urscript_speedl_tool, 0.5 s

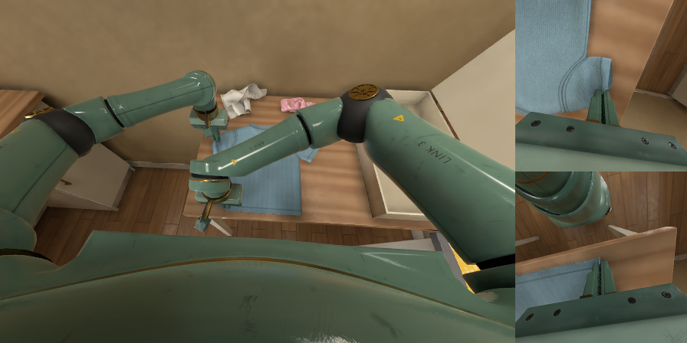R -96 515 143, -2 100 0, -100 -2 7, 3. L -152 508 390, -2 100 0, -100 -2 5, 3. Base. Head 3 64. Camera 531, 0 90 44, 100 0 0

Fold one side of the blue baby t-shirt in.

speedl(in_tool([0.000, -0.018, -0.026, -0.25, 0.00, 0.00]), a=5) # right
rq_move(250) # right
speedl(in_tool([-0.001, -0.063, -0.090, -0.16, -0.10, 0.00]), a=5) # left
rq_move(246) # left
set_base([0.000, 0.000, 0.000])
set_head([0.00, 0.00])
